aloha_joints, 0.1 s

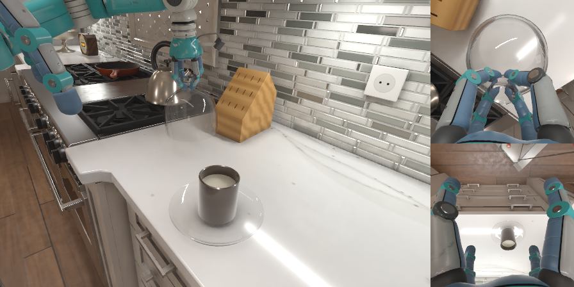R joints 125 27 -74 80 125 -97 -7, 353 38 1226, 0 0 -100, 0 100 0, 126, tips 0 -73 123, 72 0 123, 0 72 123, -72 0 123. L joints 89 99 -79 93 -79 92 -34, 426 544 1110, 9 9 -99, 68 -74 -1, 11, tips 0 13 121, 11 0 121, 0 -11 121, -13 0 122. Torso joints 458. Camera 545 -127 1287, -5 88 -46, 100 8 5
[1.556, 1.719, -1.372, 1.620, -1.386, 1.606, -0.590, 0.09, 0.000, 0.013, 0.121, 0.011, 0.000, 0.121, 0.000, -0.011, 0.121, -0.013, 0.000, 0.122, 2.189, 0.467, -1.290, 1.391, 2.178, -1.699, -0.117, 1.00, 0.000, -0.073, 0.123, 0.072, 0.000, 0.123, 0.000, 0.072, 0.123, -0.072, 0.000, 0.123, 0.458]

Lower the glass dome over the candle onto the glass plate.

[1.599, 1.623, -1.336, 1.617, -1.374, 1.681, -0.484, 0.00, 0.000, 0.009, 0.120, 0.004, 0.000, 0.118, 0.000, -0.003, 0.117, -0.004, 0.000, 0.117, 2.189, 0.468, -1.289, 1.394, 2.178, -1.698, -0.117, 1.00, 0.000, -0.073, 0.123, 0.072, 0.000, 0.123, 0.000, 0.072, 0.123, -0.072, 0.000, 0.123, 0.458]
